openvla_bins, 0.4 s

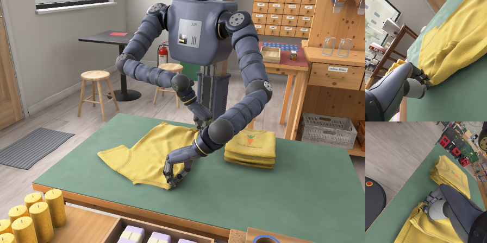R 76 40 1250, -10 89 44, 95 21 -22, 0, tips 17 46 121, 18 60 126, 4 54 125, -13 49 122, -27 52 110. L -19 183 937, -17 94 29, 95 23 -20, 0, tips 16 -48 121, 21 -61 127, 4 -50 123, -13 -51 122, -28 -52 110. Base. Camera 583, 3 -90 -43

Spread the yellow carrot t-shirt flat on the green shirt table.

124 108 125 127 130 123 0 128 129 127 128 128 128 128 128 128 128 128 128 128 128 128 120 112 118 124 128 130 0 128 128 128 128 129 128 128 129 127 128 128 128 128 128 128 128 128 128
